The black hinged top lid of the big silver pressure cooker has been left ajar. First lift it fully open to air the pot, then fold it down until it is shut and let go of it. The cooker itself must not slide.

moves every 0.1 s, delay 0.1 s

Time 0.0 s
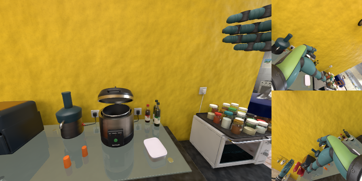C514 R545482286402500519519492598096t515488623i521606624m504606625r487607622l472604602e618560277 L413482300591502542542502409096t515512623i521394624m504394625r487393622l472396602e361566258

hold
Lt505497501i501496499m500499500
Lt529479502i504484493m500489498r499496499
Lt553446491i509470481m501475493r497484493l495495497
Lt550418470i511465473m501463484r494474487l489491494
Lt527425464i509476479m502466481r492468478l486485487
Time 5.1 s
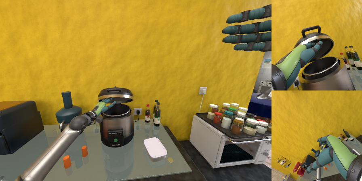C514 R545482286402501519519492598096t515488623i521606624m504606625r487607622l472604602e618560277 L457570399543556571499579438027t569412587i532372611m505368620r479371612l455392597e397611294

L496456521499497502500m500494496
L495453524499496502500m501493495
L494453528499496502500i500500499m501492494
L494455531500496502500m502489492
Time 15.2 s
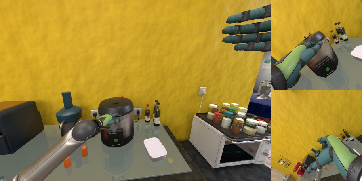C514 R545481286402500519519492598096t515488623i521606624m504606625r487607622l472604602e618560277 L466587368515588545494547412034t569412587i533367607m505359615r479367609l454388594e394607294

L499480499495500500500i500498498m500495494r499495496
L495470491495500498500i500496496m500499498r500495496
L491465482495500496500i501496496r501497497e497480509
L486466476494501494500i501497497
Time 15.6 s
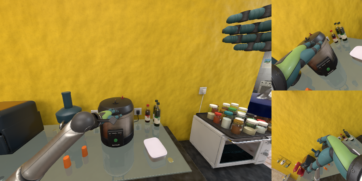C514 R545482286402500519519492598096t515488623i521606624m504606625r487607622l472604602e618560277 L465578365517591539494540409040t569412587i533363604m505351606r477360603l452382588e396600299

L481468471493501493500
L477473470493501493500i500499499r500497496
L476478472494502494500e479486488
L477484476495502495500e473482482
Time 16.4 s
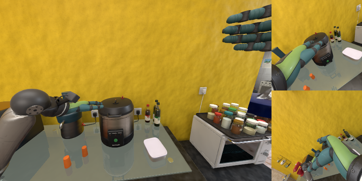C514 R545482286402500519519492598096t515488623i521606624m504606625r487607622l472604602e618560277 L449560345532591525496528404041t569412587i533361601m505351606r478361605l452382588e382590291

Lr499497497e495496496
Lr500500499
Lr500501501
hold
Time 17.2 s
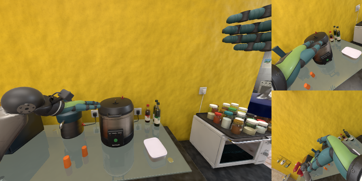C514 R545482286402500519519492598096t515488623i521606624m504606625r487607622l472604602e618560277 L447559343533591524496526404041t569412587i533361601m505351606r478359602l452382588e379588289

hold
hold
hold
hold
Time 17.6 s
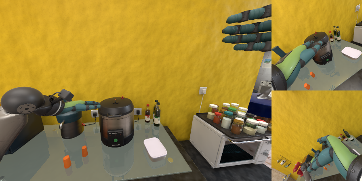C514 R545482286402500519519492598096t515488623i521606624m504606625r487607622l472604602e618560277 L447559343533591524496526404041t569412587i533361601m505351606r478359602l452382588e380588289

done
